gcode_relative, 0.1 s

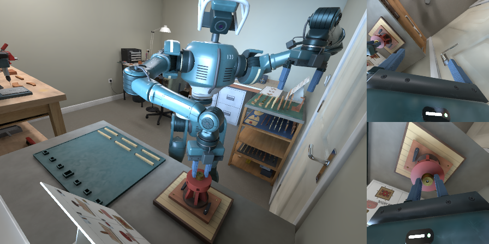R 521 -112 158, 0 -1 -100, -2 100 -1, 32. L 398 220 448, 0 0 -100, 0 100 0, 110. Base. Camera 944 -261 575, -88 15 -46, 11 99 10

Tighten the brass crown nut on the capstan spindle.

T1 G91 G1 X0.0 Y0.0 Z0.0 A-0.1 B-0.1 C6.3 S32.3
